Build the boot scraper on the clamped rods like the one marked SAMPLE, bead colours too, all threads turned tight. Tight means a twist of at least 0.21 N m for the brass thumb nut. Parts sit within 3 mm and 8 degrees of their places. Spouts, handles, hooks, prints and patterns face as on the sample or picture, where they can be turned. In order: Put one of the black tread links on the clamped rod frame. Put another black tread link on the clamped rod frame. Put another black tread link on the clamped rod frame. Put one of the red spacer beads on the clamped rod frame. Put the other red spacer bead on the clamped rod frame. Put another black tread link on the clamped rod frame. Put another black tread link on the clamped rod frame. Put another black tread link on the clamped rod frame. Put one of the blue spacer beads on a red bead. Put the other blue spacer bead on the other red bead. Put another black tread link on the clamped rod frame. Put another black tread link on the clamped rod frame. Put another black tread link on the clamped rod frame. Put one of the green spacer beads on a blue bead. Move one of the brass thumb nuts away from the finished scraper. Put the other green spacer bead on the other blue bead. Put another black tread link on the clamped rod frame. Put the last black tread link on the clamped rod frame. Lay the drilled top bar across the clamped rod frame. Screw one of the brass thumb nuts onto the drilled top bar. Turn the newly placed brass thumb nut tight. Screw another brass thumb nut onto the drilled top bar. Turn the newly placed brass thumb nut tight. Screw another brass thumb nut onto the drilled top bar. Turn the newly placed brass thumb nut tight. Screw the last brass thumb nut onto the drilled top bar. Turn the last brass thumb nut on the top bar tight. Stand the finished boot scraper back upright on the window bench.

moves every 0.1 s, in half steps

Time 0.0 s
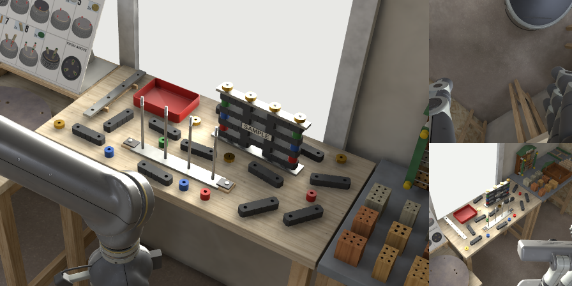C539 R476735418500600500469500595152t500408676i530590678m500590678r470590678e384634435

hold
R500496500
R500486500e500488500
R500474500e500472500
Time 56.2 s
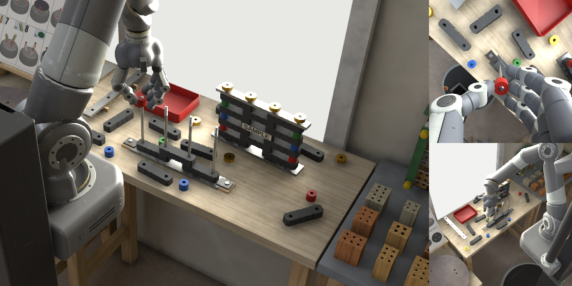C539 R469740585502600505597497526019t500479676i530516677m500521678r470518678e472600512

R499554506470502492500t500504499m500494499
R498548507466500490500t500503499
R498550507465500489500t500502499i500501500m500494498r500501500e508564593
R499550506465502489500m500495498
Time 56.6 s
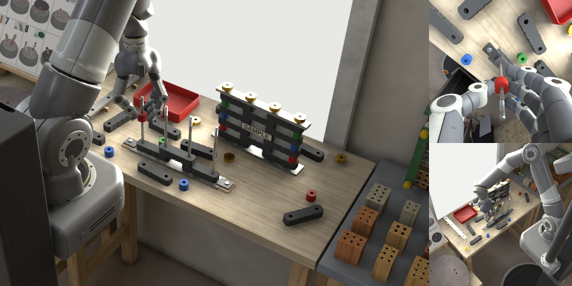C539 R469752586508598480597497526019t500479676i530516677m500522679r470518678e475612532

R499552506465502489500t500501499
R498556504471500491500
R497560502478500494500t500504499m500494498
R498552501t500506499i500499500r500499500
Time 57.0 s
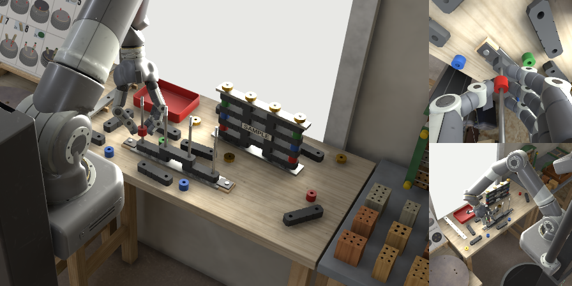C539 R469764586514590459597497525020t500478676i530517677m500521678r470518678e473629549

R500540500t500507498i500498499m500493498r500498499
R500522500t500506498
R500506500500500500500t500504499i500499500m500494499r500499500
hold
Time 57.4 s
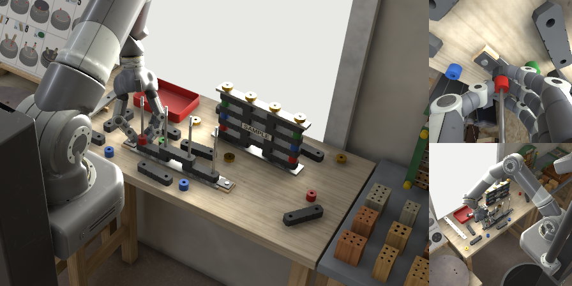C539 R469770586514589458597497526019t500479676i530515677m500522679r470517677e473633553

Rt500503499i500501500r500501500
Rt500502499i500501500m500495498
Rt500501500i500501500m500499500
Rt500499500m500501500
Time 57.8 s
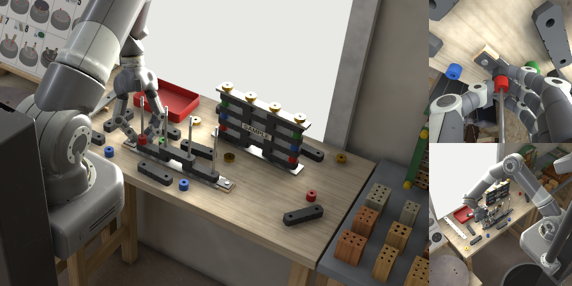C539 R469770586514589458597497526020t500479676i530516677m500522679r470518677e473633553

Rt500498500i500502500m500502500r500502500
Rt500497500i500503500m500503500r500503500
Rt500496500i500505500m500504500r500505500
Rt500491500i500511501m500507500r500509501
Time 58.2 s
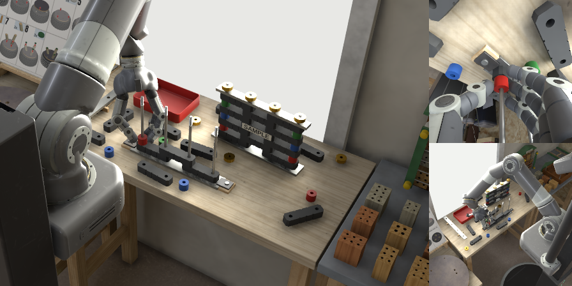C539 R469770586514589458597497526026t500476676i530519677m500525679r470520677e473633553

Ri500510501m500505499r500508501
Rr500506501
Ri500504500
R502496499i500502500r500502500
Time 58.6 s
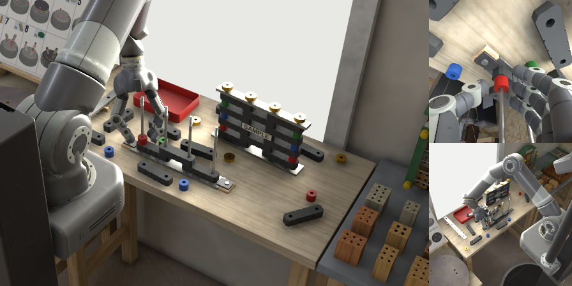C539 R469770586514589458597497526038t500469676i530528678m500530678r470528678e473633553

R502472499
R500446500503500500500e502464472
R500434497518498504500
R501434492531498509500
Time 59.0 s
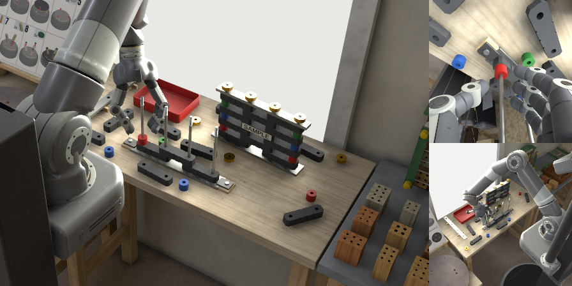C539 R469760586513592463597496526038t500468676i530529678m500530678r470529678e474624545

R503434490540500510500
R501438492543500511500
R500440493544498513500
R500438493541498512500
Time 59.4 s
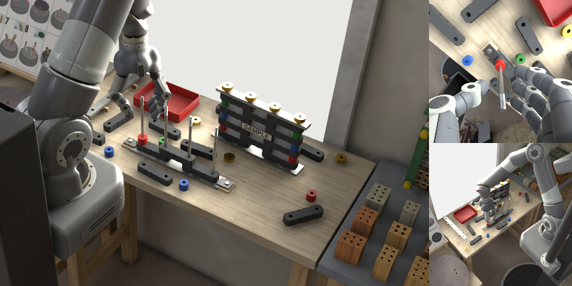C539 R469746585506600494597496526038t500468676i530529678m500530678r470529678e473605522

R501426494529500509500
R505418496515500507500e477460421
R525432494505498504500e485476439
R551452485e495486456
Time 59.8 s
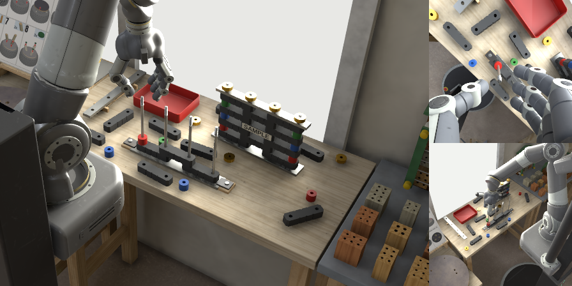C539 R471730584502600509596496526038t500468676i530529678m500530678r470529678e468596503

R578472475497496502500
R600486467497494502500
R609496463498492501500
R610498461497492500500
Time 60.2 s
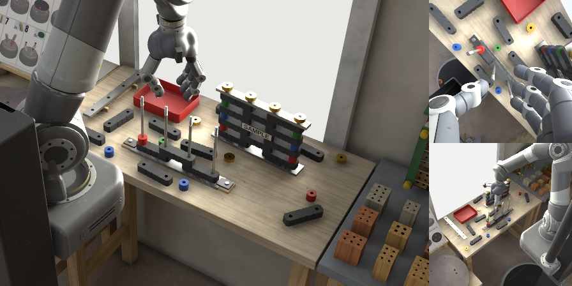C539 R491726577500600508595497530038t500468676i530529678m500530678r470529678e472595496

R608498461497490500500
R606498462497490500500e543516478
R608498461497490500500e546518479
R609498463497488500500e546520481
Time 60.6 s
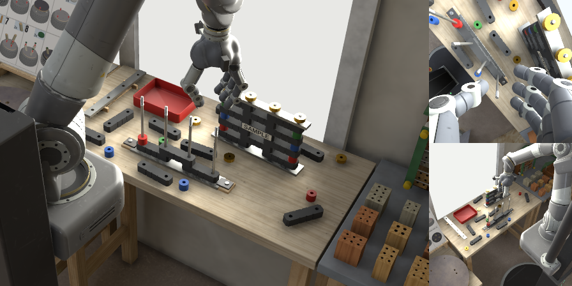C539 R516725568499600507593498538038t500468676i530529678m500530678r470529678e481598492

R607498464496488498500e547522483
R609498463498490497500
R609498463499488498500
R608496461497488500500
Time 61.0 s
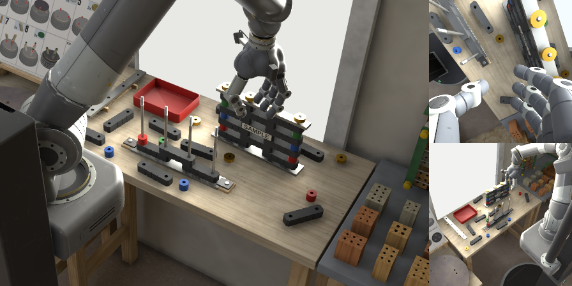C539 R540725560499600505588498547038t500468676i530529678m500530678r470529678e492604488

R608498461496488498500
R607500464498488497500
R604508463498490497500e553542488
R601520466497490500500
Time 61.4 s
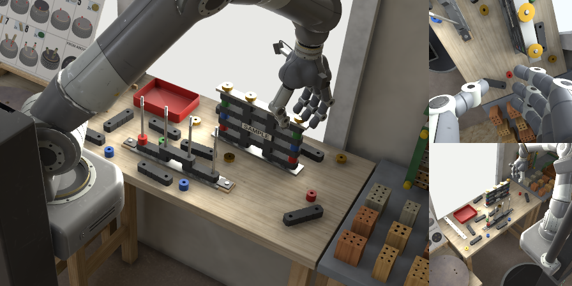C539 R564725551499600503584499554038t500468676i530529678m500530678r470529678e503612485

R583552471497490500500
R560584481498490497500
R530602490498490497500
R509608499499492498500
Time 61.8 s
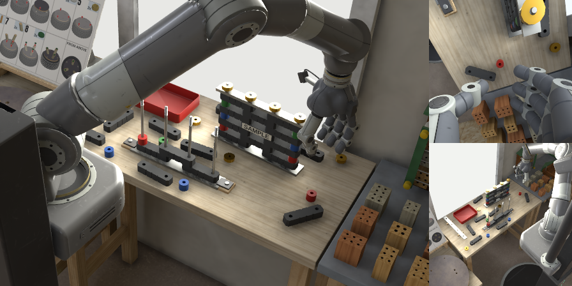C539 R578742546499600501579501561038t500468676i530529678m500530678r470529678e515625487

R501606502500492497500e536550508
R497596502500494497500e530548508
R496576501500496497500e521538509
R497554502e516528508
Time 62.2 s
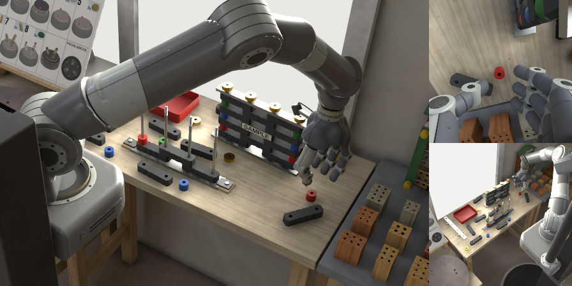C539 R578763546499600500577500564038t500468676i530529678m500530678r470529678e522636489

R498528501e508514504
Re503504500
R500498500
hold
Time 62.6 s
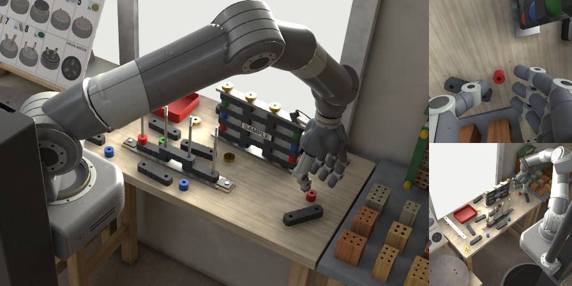C539 R578766546500600501576500564038t500468676i530529678m500530678r470529678e523638489

hold
hold
R499518498498500501500
R499536496
R500542497
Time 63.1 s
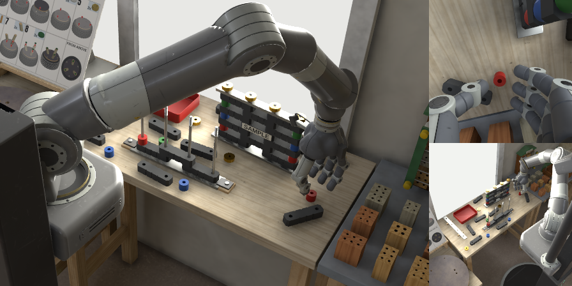C539 R578770546500600500576500565038t500468676i530529678m500530678r470529678e524640490

R500538497
R500528500
R498518501
hold
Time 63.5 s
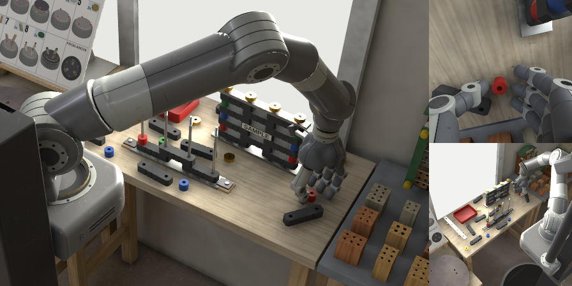C539 R578777546500600500576500564038t500468676i530529678m500530678r470529678e526644491

hold
R500500500
hold
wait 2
Rt500509500i500492500m500491500r500492500
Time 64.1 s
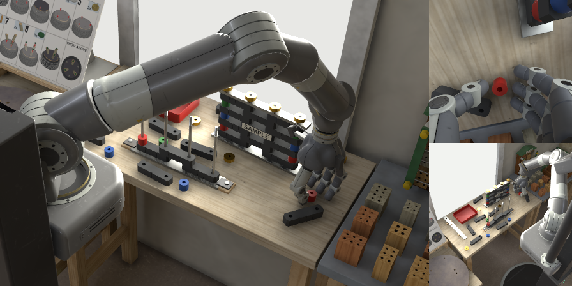C539 R578777546500600500576500564038t500468676i530529678m500530678r470529678e526644491

Rt500502499i500499500m500499500r500499500
Rt500506498i500498499m500497499r500498499
Rt500505500i500495500m500495500r500495500
Rt500504500i500496500m500495500r500496500
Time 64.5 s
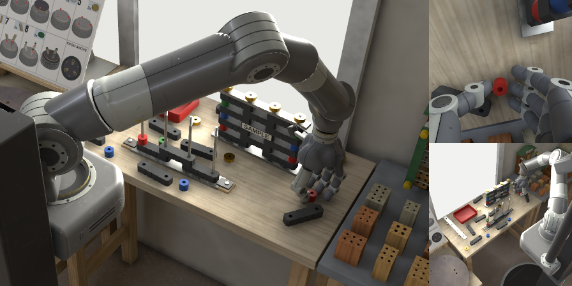C539 R578777546500600500576500564025t500475675i530524678m500524678r470524678e526644491

Rt500503501i500496501r500496501
Rt500504500i500496500m500496500r500496500
Rt500503499i500499499m500498499r500499499
Rt500507498i500498499m500496499r500498499
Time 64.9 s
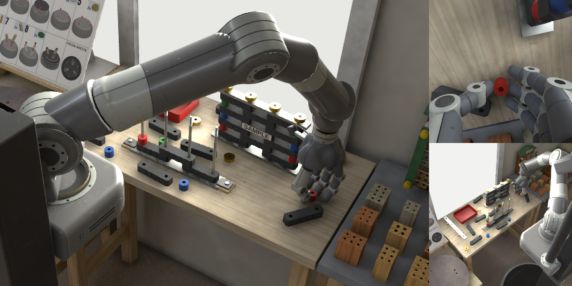C539 R578777546500600500576500564022t500477676i530520677m500522678r470520677e526644491

Rt500510496i500497499m500494498r500497499
R500480500i500497499m500493498r500497499
R498444501t500509497i500496499m500491497r500496499
R488410501499508498500m500489497e471442487
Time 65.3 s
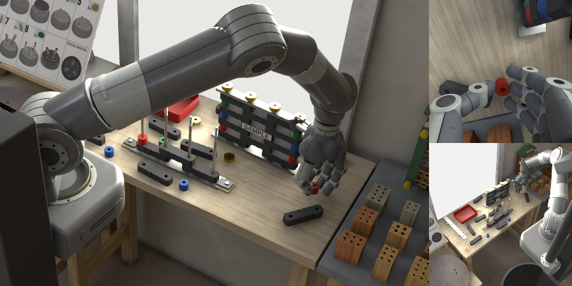C539 R578769546500600500577500564020t500481674i530517676m500524679r470517676e524640491

R471392504500520500500t500507498
R450394509500536500500r500498500
R427406516498554501500i500499500m500488496
R410420519500568503500
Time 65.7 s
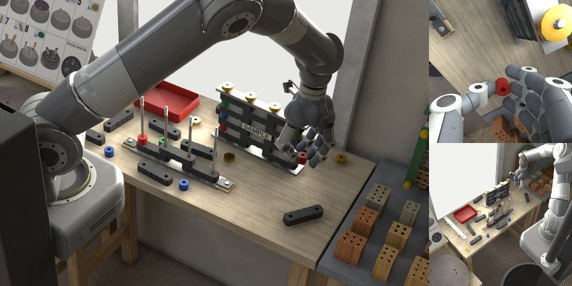C539 R565747549501600500594499535020t500481675i530516676m500524679r470515676e512622490

R401430520500576503500
R395436520498582501500e419430512
R395438520500584500500t500506498m500488497e414434511
R397438521501582502500e409440512
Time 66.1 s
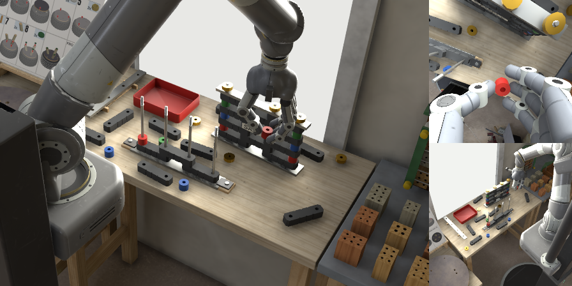C539 R542732553501600500597499474020t500481675i530515676m500524679r470515676e493605492

R395438522500580503500r500501500e407448508
R397452521500572503500t500505498
R398474520500560503500t500505499i500501501
R422504515501546502500m500489496
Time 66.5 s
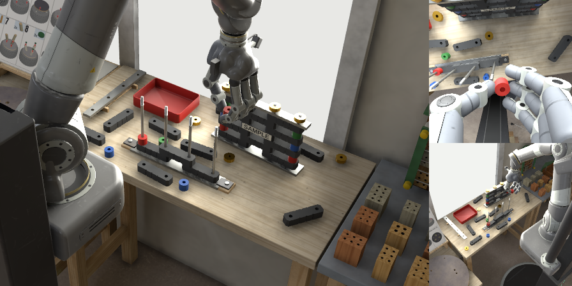C539 R520724557501600500571500430020t500480675i530516677m500523679r470516676e473596494

R457534509501528502500t500505499
R485540503500514503500m500490497
R497522502m500492498
Rt500505499r500501501
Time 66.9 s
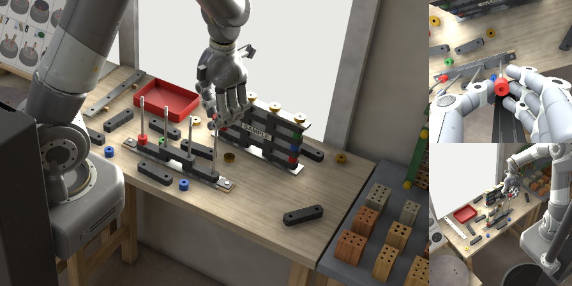C539 R516730558500600500564500423020t500479676i530516677m500523679r470516676e474596496

Rt500504499
Ri500501500
Rt500503499m500493498r500501500
R500500500499500498500t500502499
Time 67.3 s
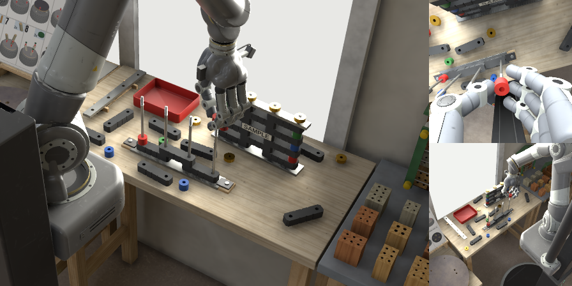C539 R516730558500600500564500423021t500479676i530517677m500523679r470517677e474596496

R500508500495500496500i500501500r500501500
R498516501492500493500
R500516503t500504499m500492498
R500512500m500492497
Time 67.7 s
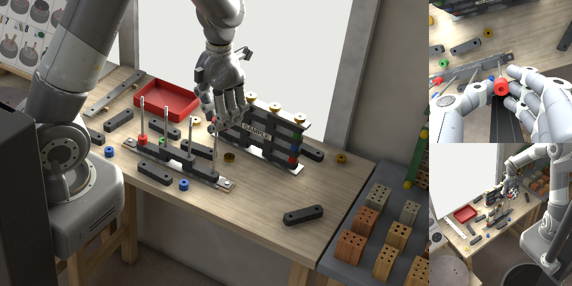C539 R516733558503600496564495423021t500478676i530518677m500522679r470517677e474597499

R500510497499500498500t500505498i500499500r500499500
R499512498
R498508501
hold
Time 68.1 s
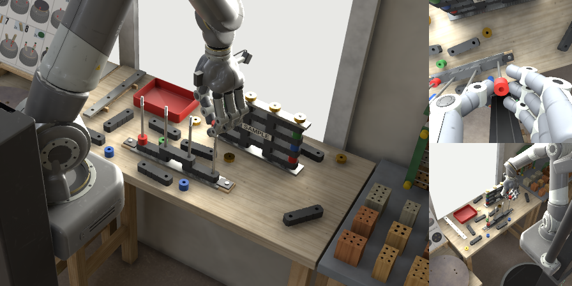C539 R516735558504600496564494423020t500479676i530517677m500522679r470517677e475598500

hold
R500528500500500503500t500505499m500492498
R501554502496500505500
R504560502489500513500e564542533
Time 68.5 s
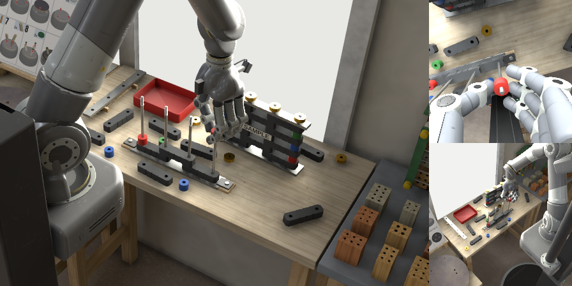C539 R516742558500600493564495423020t500479676i530517677m500522679r470517677e480600503

R505556504483502520500m500491497
R505554504479502525500m500492498
R505554504477502527500t500504499m500493498
R505554504479502525500
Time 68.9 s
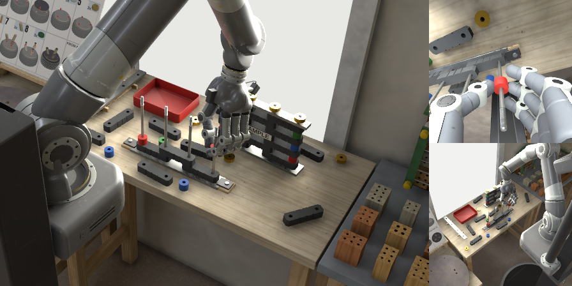C539 R517754559481595477564494423019t500479676i530517677m500521679r470517677e496614513

R504554502481502524500t500503499i500501500r500501500
R503556500484500519500t500502499
R501558502491500511500m500495498e538564529
R500550500496500505500e526546516
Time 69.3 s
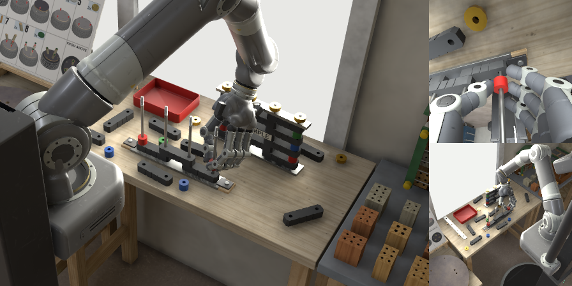C539 R517767559469589468564495423019t500478676i530518677m500521678r470517677e507631521

R499538498t500504499m500494498e514528509
R501520502t500505498i500499500r500499500
Rt500506498m500494498
Rm500493498
